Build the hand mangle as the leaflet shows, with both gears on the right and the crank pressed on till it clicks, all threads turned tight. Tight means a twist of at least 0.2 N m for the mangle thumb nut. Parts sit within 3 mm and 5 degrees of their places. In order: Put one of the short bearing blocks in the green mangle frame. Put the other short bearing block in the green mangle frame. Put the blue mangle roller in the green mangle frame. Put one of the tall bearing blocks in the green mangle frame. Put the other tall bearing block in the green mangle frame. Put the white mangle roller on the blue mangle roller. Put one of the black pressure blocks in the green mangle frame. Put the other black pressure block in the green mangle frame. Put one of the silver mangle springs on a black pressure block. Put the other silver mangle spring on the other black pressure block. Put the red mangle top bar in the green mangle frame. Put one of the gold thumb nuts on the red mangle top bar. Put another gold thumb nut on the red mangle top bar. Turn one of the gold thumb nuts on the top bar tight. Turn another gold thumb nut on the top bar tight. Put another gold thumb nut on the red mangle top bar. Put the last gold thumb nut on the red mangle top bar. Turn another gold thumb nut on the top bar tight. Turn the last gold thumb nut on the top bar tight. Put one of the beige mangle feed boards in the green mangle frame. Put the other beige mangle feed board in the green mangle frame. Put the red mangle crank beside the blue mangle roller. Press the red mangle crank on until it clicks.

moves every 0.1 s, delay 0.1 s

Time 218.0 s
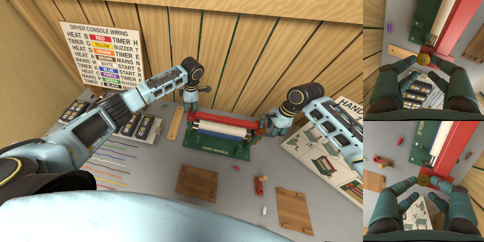C557 R597631326501600500483500598022t519481631i519519631m481516630r481484630e615577252 L510631356500600500517500401022t518519631i519481631m481484630r481516630e448581310

R499501491500545500500i500488496 L500500506500545500500
R497500488501563500500t500509498i500487496m500493498r500507498 L501500508500563500500t500491497i500514495m500508497r500492497e504485507
R496500488501569500500t500508498 L503500509500569500500t500492498i500513496e506484507
R493500489500570500500 L505500508500570500500r500497500e509485506
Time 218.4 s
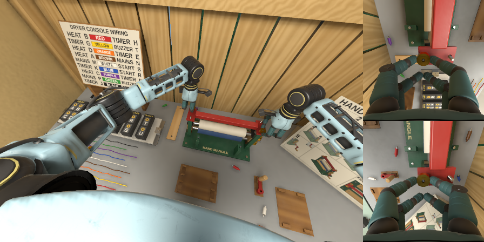C557 R596631323500600500543500590020t518482630i519519631m481507627r481493627e616578249 L510631359500600500457500410020t519518630i519481631m481492627r481506627e450577312

R492500491500570500500t500507498m500499500r500501500 L507500507500570499500m500502500r500498500e511488504
R490500493500570500500t500505499i500490497m500501501r500499501 L509500505500571499500t500493498i500512496m500501500r500499500e512489503
R489501495500570500500t500504499i500492498m500503501r500497501 L510500503500571499500t500495499i500511497m500498501r500502501
R488501497501570500500t500503499i500494498m500505501r500495501 L510500500501571500500t500496499i500508498m500496501r500504501
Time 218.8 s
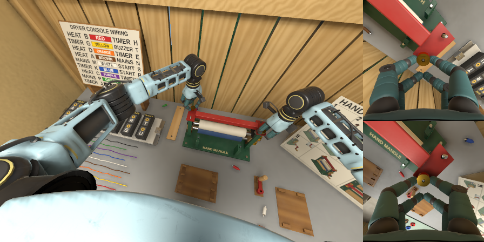C557 R593631321500600500596500528021t518481631i519518631m481508628r481492628e615581248 L513631362500600499404500473020t519518631i519481631m481492628r481506628e454573313

R489501499500567500500t500502499i500496499m500503501r500497501 L510500498501567500500t500498499i500505498m500497501r500503501
R492501500500549500500t500501500i500499500m500499500r500501500 L507500497500548500500t500499499i500502499m500501500r500499500
R496500499500523500500t500499500i500501500 L503500498500522500500t500501500i500499500m500501500r500499500
R502500498500486499500t500497500i500503500m500501500r500499500 L497500499500486500500t500503500i500497500m500499500r500501500
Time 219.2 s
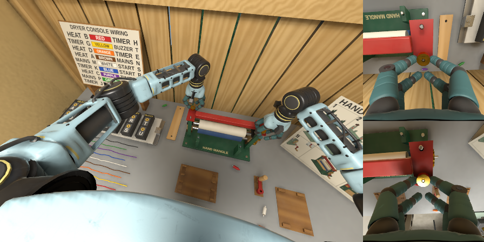C557 R590631321500600500594500467023t518480631i519519631m481509629r481491629e613585248 L516631361500600500406500533023t518519631i519480631m481491628r481508628e456571314

R506500498500456500500t500496500i500504500m500503500r500497500 L492500499500456500500t500503500i500496500m500497500r500503500
R510501499500437500500 L489501499500437500500i500497500e490505500
R511501501500430500500t501500500i500501500m500507501r500493501 L488501498500430500500i500499500m500493501r500508501
R510500503500428500500t500501500m500508502r500492502 L489501495500429500500i500501500m500492502r500510502
